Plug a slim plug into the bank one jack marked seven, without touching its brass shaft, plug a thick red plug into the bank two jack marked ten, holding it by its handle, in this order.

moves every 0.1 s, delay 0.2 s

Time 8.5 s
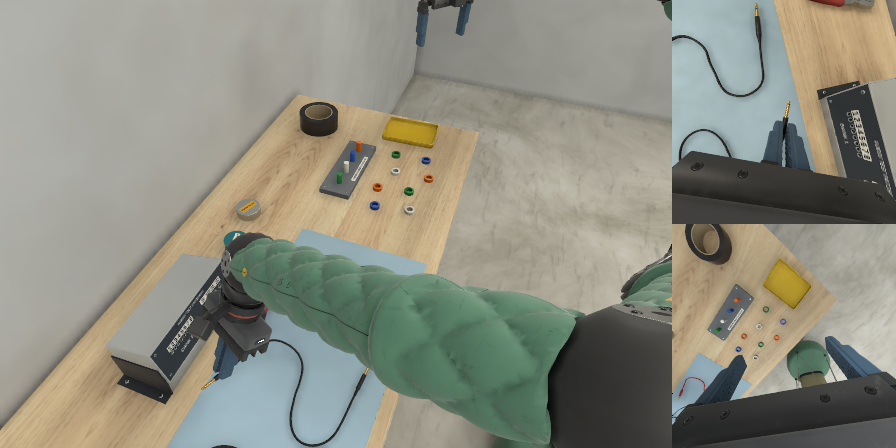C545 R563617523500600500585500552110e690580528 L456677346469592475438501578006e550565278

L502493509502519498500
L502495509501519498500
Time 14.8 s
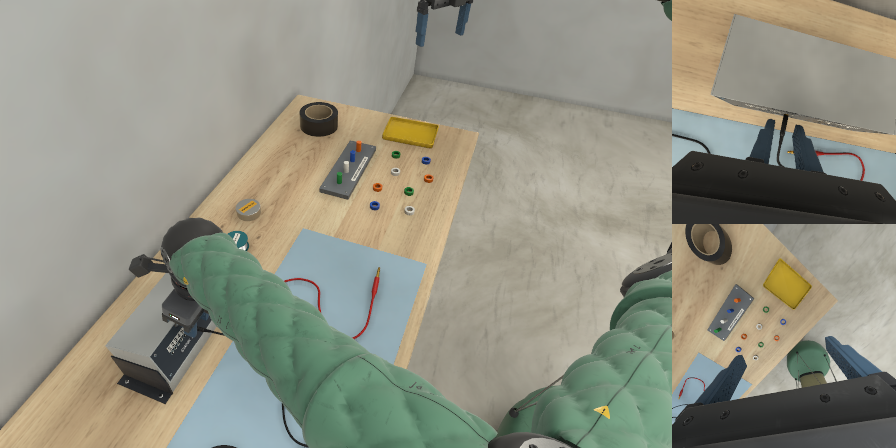C545 R564616523500600500585500552110e690580528 L443670366479598507534500594026e539589270

L509483503501483503500
L508491504500482503500
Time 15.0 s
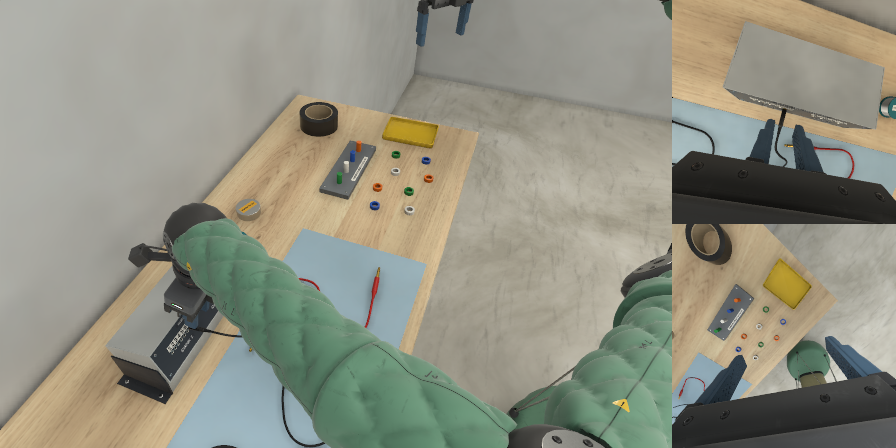C545 R564616523500600500585500552110e690580528 L445665366477597506524500597032e542585270

L508493504500482503500
L509495504500482503500
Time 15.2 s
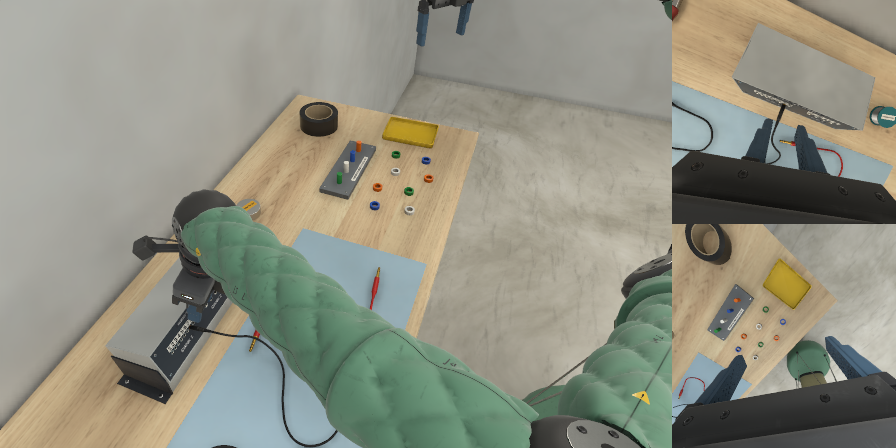C545 R564616523500600500585500552110e690580528 L446663367475597504514500599032e542582271

L509496504500482504500
L509497504500482504500
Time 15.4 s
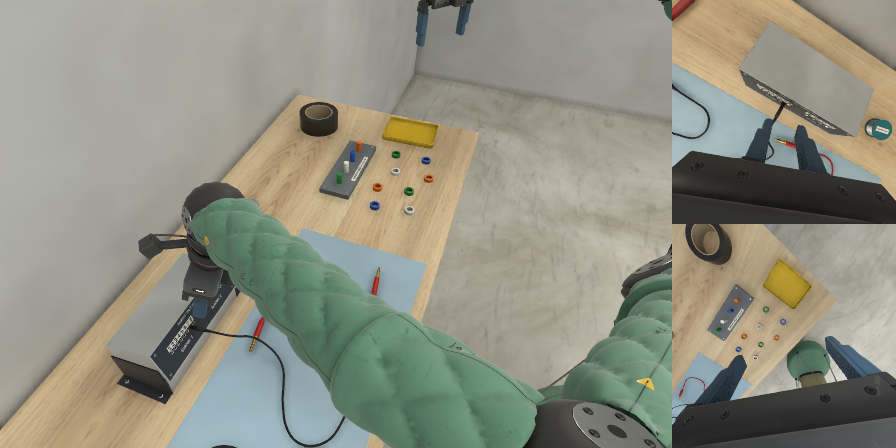C545 R563617523500600500585500552110e690580528 L447662368472596500501500600032e543579273

L509498504500482503500e493491516
L509498504499482503500
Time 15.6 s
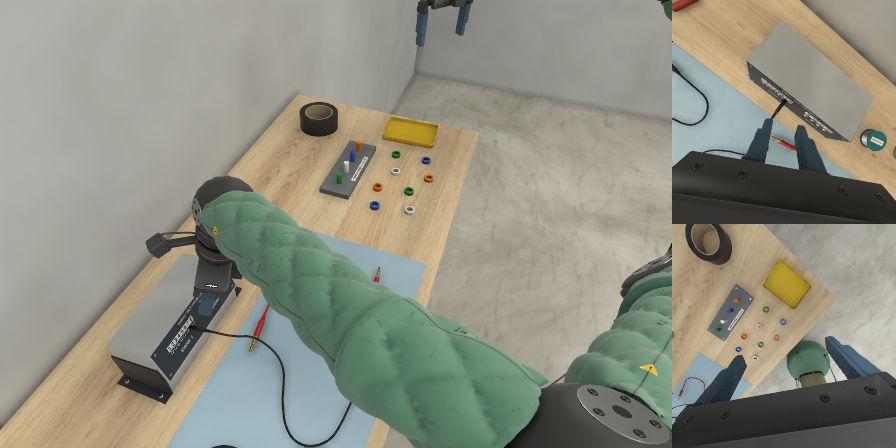C545 R564616523500600500585500552110e690580528 L449662369470595496487500599032e543577275

L509499504499482503500
L509499503499482503500
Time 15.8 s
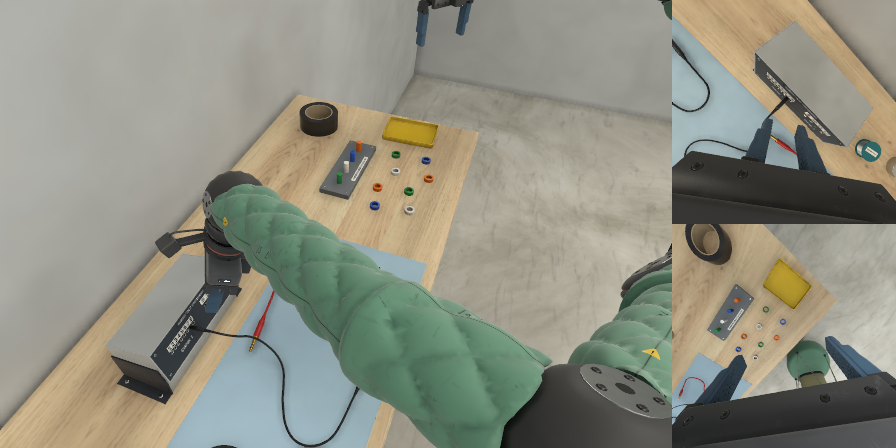C545 R564616523500600500585500552110e690580528 L451662370469595492474500596032e543573278

L509500503499482503500
R502499499 L509499503498482503500
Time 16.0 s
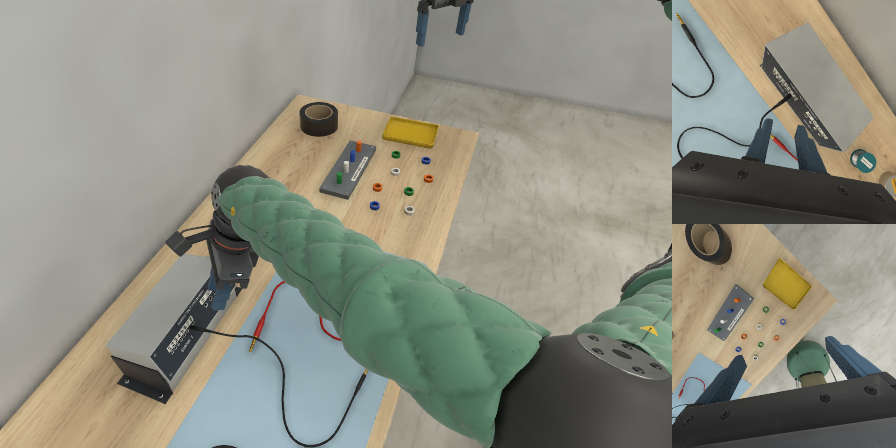C545 R564616523500600500585500552110e690580528 L453662371468594485458500591032e542571281

L509500503498482503500
L510500504498482503500
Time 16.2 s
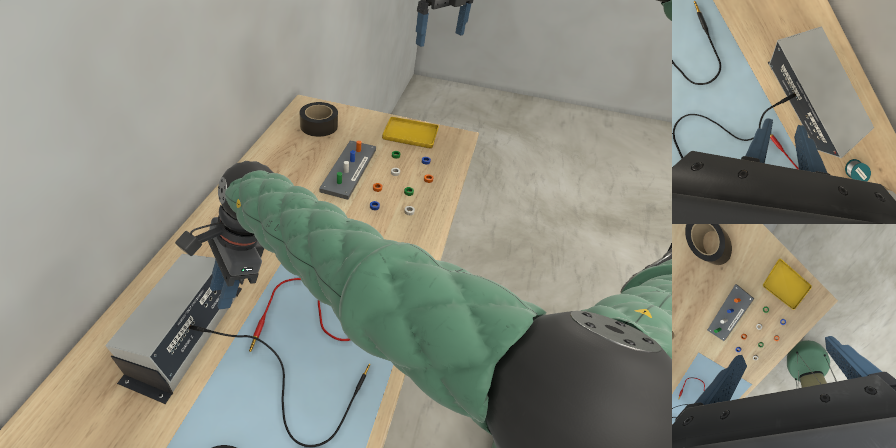C545 R564616523500600500585500552110e690580528 L454663372468593479446500584032e541569284

L510501504498482502500
L510501503498482502500
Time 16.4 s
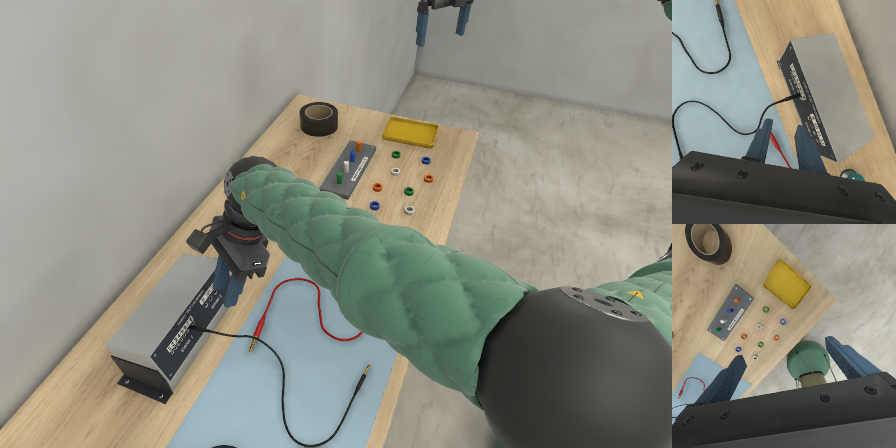C545 R564617523500600500585500552110e690580528 L456663372469592475437500578032e540567288

L510501503498482502500e486496525
L510502504497482502500
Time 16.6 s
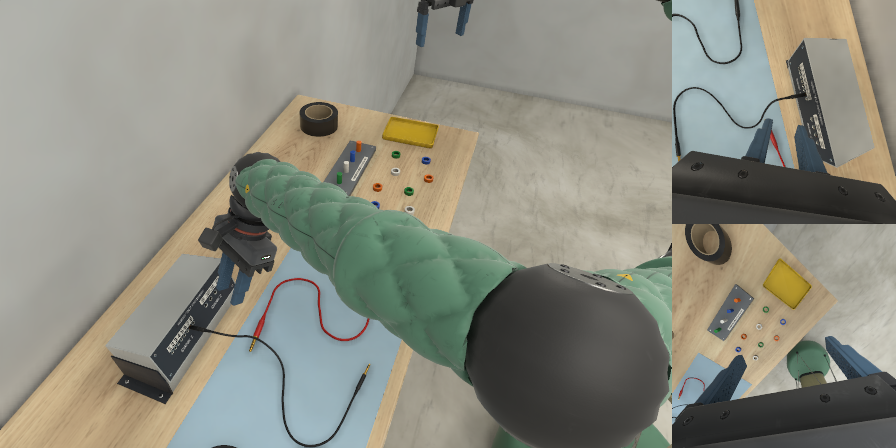C545 R564617523500600500585500552110e690580528 L458664373472591470427500569032e539566291

L510504504497482502500
L511507504497482501500
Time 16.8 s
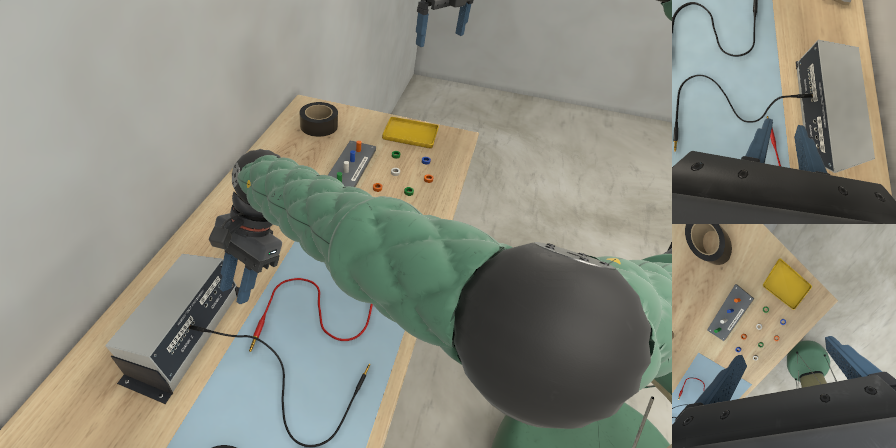C545 R564616523500600500585500552110e690580528 L460664374475590463417500555032e537564296

L511509503497482501500
L510516503497482501500
